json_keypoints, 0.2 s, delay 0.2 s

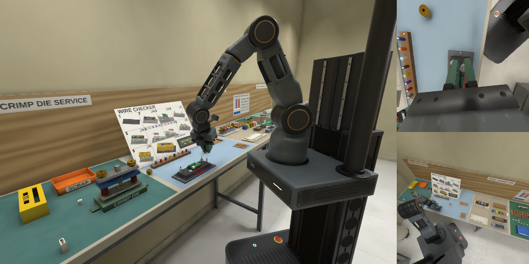R 353 -135 92, -28 -35 -89, -77 64 -1, 11. Base. Camera 539 588 366, -19 -95 -26, -98 21 -3
{"arm": {"points": [386.4, -92.8, 199.6, 365.0, -144.6, 92.4, 341.2, -124.9, 92.0]}, "base": [0.0, 0.0, 0.000]}

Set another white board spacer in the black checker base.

{"arm": {"points": [402.3, -61.4, 187.6, 376.2, -109.6, 80.0, 356.3, -90.1, 79.7]}}
